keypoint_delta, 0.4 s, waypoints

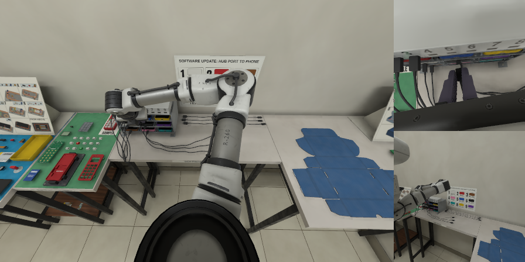R -262 474 481, -5 86 51, 99 -1 11, 11. Base. Head 0 49. Camera 618, 0 75 66, 100 0 0

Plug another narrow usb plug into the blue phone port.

R484522511527500503506500495 B500500500 E499500
